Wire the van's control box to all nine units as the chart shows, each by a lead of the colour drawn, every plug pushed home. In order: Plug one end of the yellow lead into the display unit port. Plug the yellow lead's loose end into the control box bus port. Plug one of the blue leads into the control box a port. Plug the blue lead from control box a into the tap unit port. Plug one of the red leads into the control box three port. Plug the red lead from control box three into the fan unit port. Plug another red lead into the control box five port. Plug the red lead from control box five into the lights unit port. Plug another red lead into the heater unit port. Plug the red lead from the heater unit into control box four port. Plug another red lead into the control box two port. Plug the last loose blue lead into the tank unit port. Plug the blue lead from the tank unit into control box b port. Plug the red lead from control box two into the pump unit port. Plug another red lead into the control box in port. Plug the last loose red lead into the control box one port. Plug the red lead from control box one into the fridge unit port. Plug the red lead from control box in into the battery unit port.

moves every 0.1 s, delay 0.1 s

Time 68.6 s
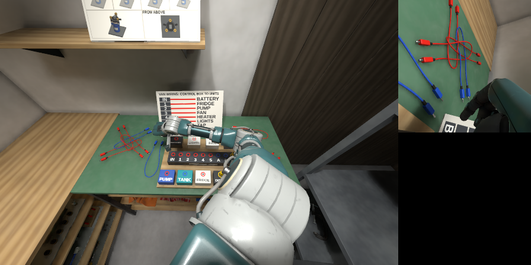C549 R446653378507586551401500513013t515527625i515566625m506544574r490540566l478539559e548605329 E446549

R461533505514503498500
R465536504510502499500
R478531502
R491523500502500499500
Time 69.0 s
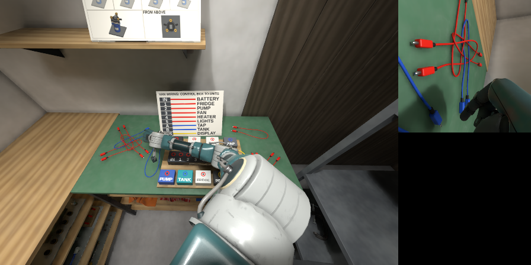C549 R429667381511576565402500518013t515527625i515566625m506544574r490540566l478539559e527619321 E446549

R500513500
hold
hold
hold
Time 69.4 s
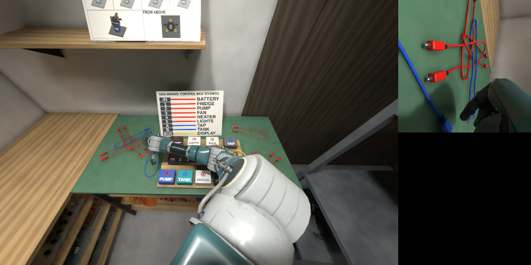C549 R428671381512575565402500517013t515527625i515566625m506544574r490540566l478539559e522621318 E446549

hold
hold
R501500500
R502500500
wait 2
